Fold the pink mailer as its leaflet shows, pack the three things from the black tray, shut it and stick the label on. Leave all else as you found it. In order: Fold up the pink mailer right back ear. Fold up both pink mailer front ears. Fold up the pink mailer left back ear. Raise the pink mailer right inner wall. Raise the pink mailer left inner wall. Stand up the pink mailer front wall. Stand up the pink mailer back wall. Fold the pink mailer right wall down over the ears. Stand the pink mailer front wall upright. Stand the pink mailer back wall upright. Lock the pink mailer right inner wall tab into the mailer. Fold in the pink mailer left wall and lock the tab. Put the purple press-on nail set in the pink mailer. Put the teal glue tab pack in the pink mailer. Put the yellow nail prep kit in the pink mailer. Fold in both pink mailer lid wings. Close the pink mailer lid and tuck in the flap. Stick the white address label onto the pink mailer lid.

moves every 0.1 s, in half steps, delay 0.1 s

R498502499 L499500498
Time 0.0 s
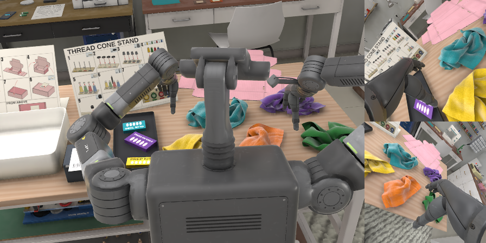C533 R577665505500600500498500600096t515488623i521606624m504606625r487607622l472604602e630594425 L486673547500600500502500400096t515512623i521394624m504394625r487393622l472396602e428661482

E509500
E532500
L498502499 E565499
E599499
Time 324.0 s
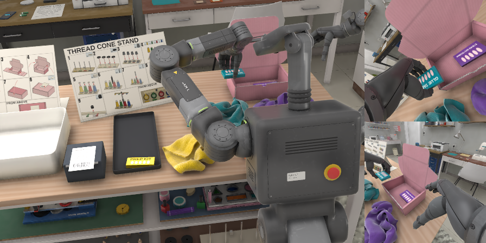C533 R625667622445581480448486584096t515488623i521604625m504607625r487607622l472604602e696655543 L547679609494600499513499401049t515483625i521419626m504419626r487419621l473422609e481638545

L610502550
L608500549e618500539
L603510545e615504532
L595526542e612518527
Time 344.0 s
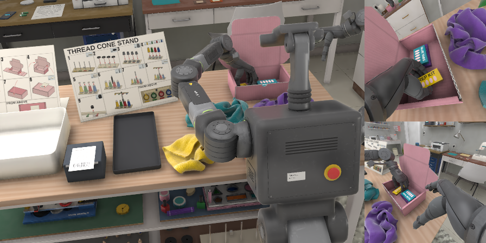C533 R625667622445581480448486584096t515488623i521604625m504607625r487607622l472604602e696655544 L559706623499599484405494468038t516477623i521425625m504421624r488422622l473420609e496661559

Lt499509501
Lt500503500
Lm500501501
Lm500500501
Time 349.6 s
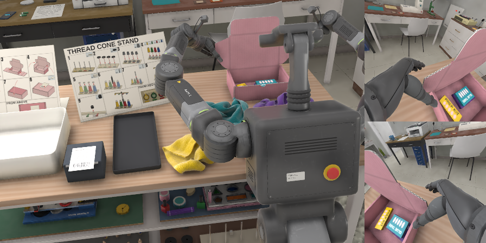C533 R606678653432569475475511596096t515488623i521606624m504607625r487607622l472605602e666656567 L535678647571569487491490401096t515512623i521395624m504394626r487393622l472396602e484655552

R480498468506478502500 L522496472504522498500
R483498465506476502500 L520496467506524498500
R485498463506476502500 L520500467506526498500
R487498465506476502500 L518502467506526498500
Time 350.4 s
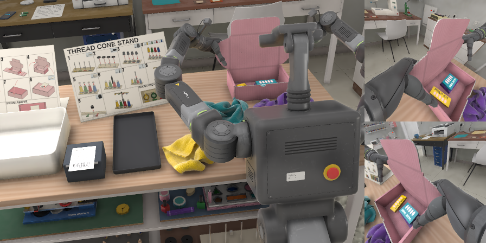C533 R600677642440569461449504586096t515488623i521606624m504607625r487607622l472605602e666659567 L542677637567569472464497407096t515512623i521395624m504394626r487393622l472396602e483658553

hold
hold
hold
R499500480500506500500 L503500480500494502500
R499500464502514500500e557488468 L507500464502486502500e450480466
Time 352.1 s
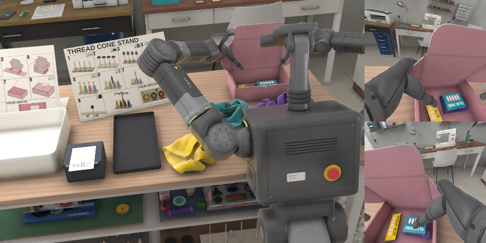C533 R594677634429569513511493599096t515488623i521606624m504607625r487607622l472605602e683640550 L550678630568569525528507404096t515512623i521395624m504394626r487393622l472396602e477628535

R482508499508534501500 L518508503508466501500
R482508499508538503500e478504520 L518506503510462499500
R482508501510540505500e472504526 L518506505510460497500e520528534
R486510497516534505500e476512524 L516510499516468497500e511542535
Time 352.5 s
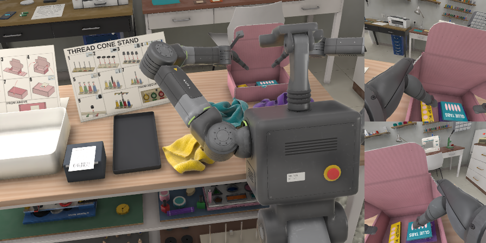C533 R592678634432566532533488594096t515488623i521606624m504607625r487607622l472605602e681640552 L552678631561566543549512413096t515512623i521395624m504394626r487393622l472396602e477631538

R491516491526522506500e490528521 L513516493526480500500e498560532
R499514490522502502500 L503512490522498502500e483546513
R506508496506482496500 L494506498506516504500
R512500505493470491500 L486500503491530507500
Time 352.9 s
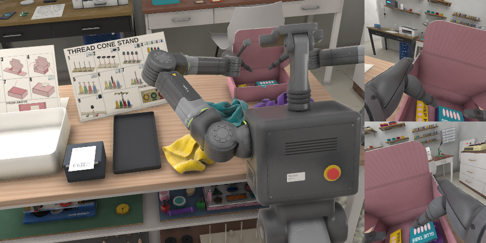C533 R591679633434559546542478588096t515488623i521606624m504607625r487607622l472605602e680643555 L554679630558559557556522420096t515512623i521395624m504394626r487393622l472396602e476640543

R514498505489466491500 L482498503485534507500
R516496505489464491500 L482498503485534507500
R518498505489466491500e494454479 L480498503488534505500
R520496505492470493500e489458483 L480498501492532505500e508458479
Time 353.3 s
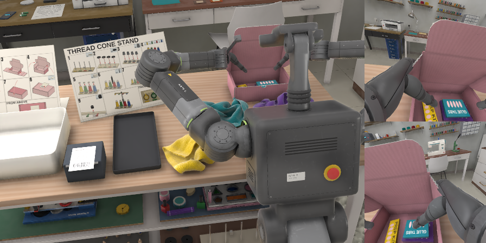C533 R593679634430567525519484597096t515488623i521606624m504607625r487607622l472605602e683640550 L551679630565567537535516408096t515512623i521395624m504394626r487393622l472396602e472637538

R518496503494474496500e491472491 L482498499494526504500e515460485
R516496505498480498500e498492498 L484496501498520502500e515468489
R514494505498482498500e510522505 L484494503498516502500e504488496
R514500503498482496500 L484498503498518502500e486522503
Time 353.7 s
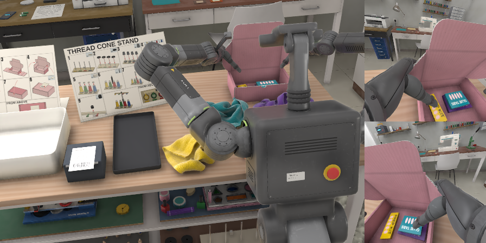C533 R597678635428569511502487599096t515488623i521606624m504607625r487607622l472605602e682634548 L547678630569569522519513403096t515512623i521395624m504394626r487393622l472396602e474630534

R518502503496474496500 L484500501498526504500e457580513
R524502504496466496500 L476502498496534504500e448612520
R528500504498462496500 L468502498498538504500e464610521
R524498502500462496500 L470500498500538504500e485576517
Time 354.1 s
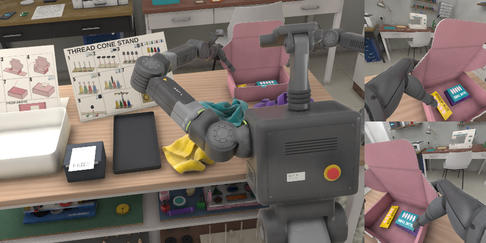C533 R600678635430571498487490599096t515488623i521606624m504607625r487607622l472605602e687647550 L544678631570571510504511401096t515512623i521395624m504394626r487393622l472396602e467642536

R516496499502474498500 L480498497502526502500e497546514
Le503518510
hold
R500502496
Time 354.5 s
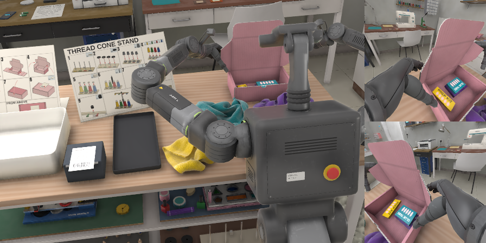C533 R604678636432572486469490595096t515488623i521606624m504607625r487607622l472605602e686654553 L540678630570572498486510402096t515512623i521395624m504394626r487393622l472396602e465653538

hold
R502502500500494498500 L500502500500506500500
R504502504498484498500 L498502506498518502500
R506502506498476498500 L495502510498528504500
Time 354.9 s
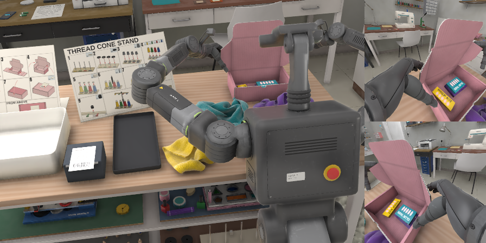C533 R604678636433573484467490594096t515488623i521606624m504607625r487607622l472605602e686655553 L540678630569572496483510402096t515512623i521395624m504394626r487393622l472396602e465653538

R506502506498472498500 L495502510498532504500
R502500502500470496500 L500500506498532502500
R494498500500470496500 L506498504500532502500
R488500499500470496500 L510500503500532502500
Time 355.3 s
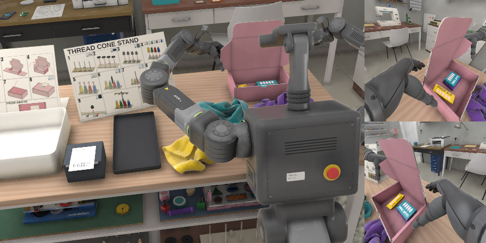C533 R605678637439574471449492586096t515488623i521606624m504607625r487607622l472605602e680658559 L539678632565573480463508408096t515512623i521395624m504394626r487393622l472396602e471658545

R484500499500470498500 L516502501500532504500
R480502497500476498500 L520502498500524502500
R477502492 L525500494
R475502486500502500500 L527502488500496500500
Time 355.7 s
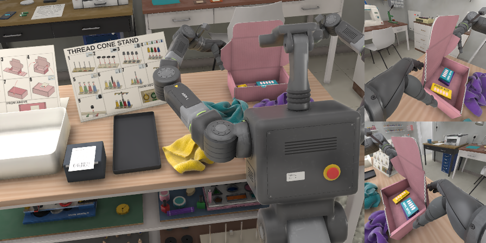C533 R602678636446574460434493575096t515488623i521606624m504607625r487607622l472605602e671659565 L543678632559574468446507416096t515512623i521395624m504394626r487393622l472396602e482660553

R476502478500514500500 L528502480500484500500
R474502476500526502500 L528502480500474498500
R471502480500534502500 L529502484500466496500
R473502488500538504500 L529502492500462496500
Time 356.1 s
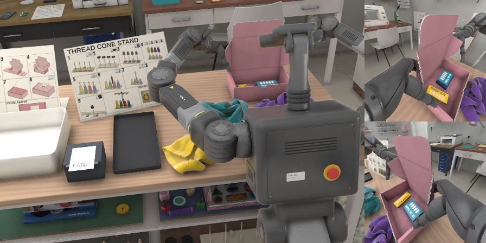C533 R597678633441574467444492582096t515487623i521606624m504607625r487607622l472605602e675659563 L548678630563574475456508410096t515513623i521394624m504394626r487393622l472396602e477659550

R476502494500540504500 L524502498500460496500t501499501
R480502499500540504500t500502501 L518502501500460496500t501498501
R482502501500540502500i501499500 L516502501500460498500t501497501
R484502501500538502500t500503501 L514502503500462498500t501496501
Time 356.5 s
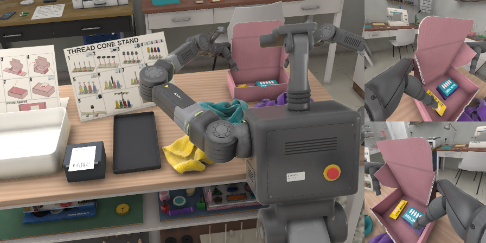C533 R594678633432572484468492594096t515486623i520606624m504607625r487607622l472605602e682655557 L552678630570571494482509402096t515514622i521394624m504394626r487393622l472396602e471654544

R488502503502538502500 L512500505502462498500t501497501
R492500503502532502500t501506502i501497501m500497500r500497500l500498501 L510500505502468498500t500492503i500502501m500501500r500506500l500503502
R494500502500524500500 L506500502500476500500t500487503i500505501m500503500l500504502
R496502500500518500500t501500500i500495502m500495500r500496500l500497502 L504502500500482500500t500480504i500509503m500505501
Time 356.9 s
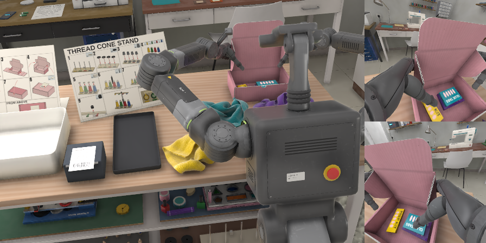C533 R592678635429570500491491599096t515489623i521605624m504605625r488605622l472603603e683646553 L554678632571570511506509401096t515511623i521394624m504394626r487396622l472397603e472642540

R496502500500514500500t500503501i499495502m501500500r500495500l500497502 L502502500500484500500t501477503i500511503m500506500
R498500500500514500500t500511503i499491502m500498500r500494500l500495503 L500500498500486500500i500511503e516474497
R498500500500514500500t501522504i499488502m500497500e488480499 L500500498500488500500t500485501i500511503m500503500r500502500
R498500498500514500500t501524504i500489502m500495501 L500502498502488500500t500488499i500507501m500503500l500501501e510488501
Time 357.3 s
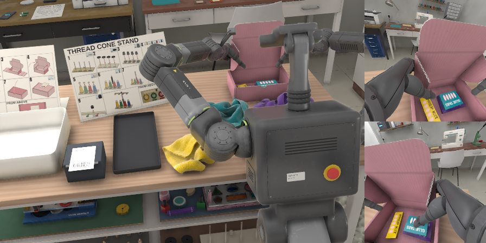C533 R591678635429570507501491600094t514492624i521599626m504603625r488599622l472599605e681639552 L554678633570569517516508402077t515494627i521405627m504400626r487399622l472400604e476634539

R498500498500512500500t502521503i500489501m500494501r500498500e494494502 L500500498502488500500t500488499i500506501r500503500l500502501
R498500498500508500500t501513501i500489500m500495500r500496500l501497501 L500502498502490500500t501489499i500505501m500503500r500503500l500503502e502504504
Ri500489500 Lt501489499i500507500m500504500r500505500l500504502
Ri500493500 Lt501489499i500509499m500505500r500505500l500504502e497514508
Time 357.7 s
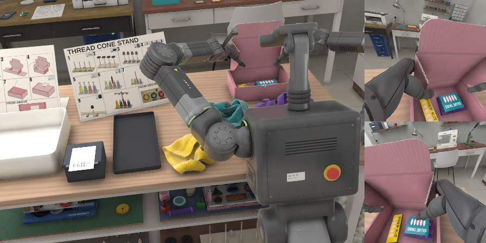C533 R591678636429569511508491599072t515507627i521591627m504597626r488596622l472597606e680637551 L554678633569569522522509403068t514489626i521408628m504403626r488402622l472402605e477632538

R500500498500502500500 L500500498500498500500t501488499i500509499m500505500r500505500l500504502
Lt501487498i500507498m500506499r500506500l500505502
Rt500510499i500493500m500496500r500497500l500498501 Lt502486497i500508498m500508499r500508500l500507502
Lt502485497i500509498m500508499r500508500l500508502
